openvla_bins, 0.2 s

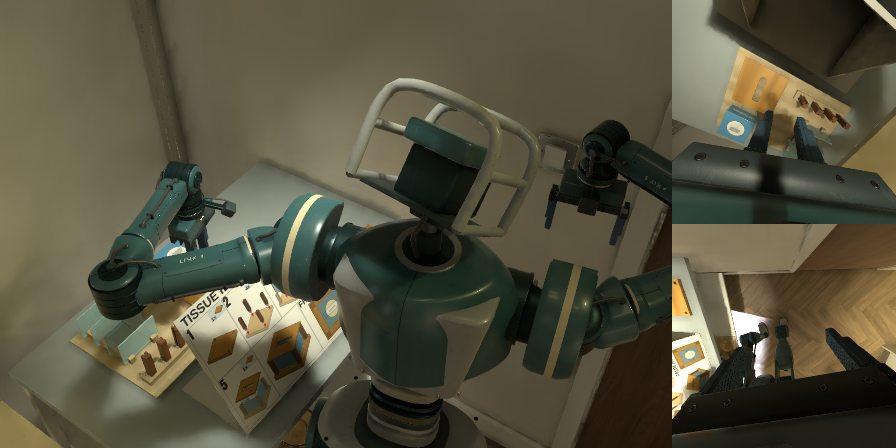R 467 10 1395, 3 72 69, 92 25 -30, 110. L -294 60 1576, 3 72 69, -34 66 -67, 30. Base. Camera 2117, -3 -72 -69

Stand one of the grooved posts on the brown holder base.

128 128 128 128 128 128 255 103 153 117 128 141 142 71 128 128 128
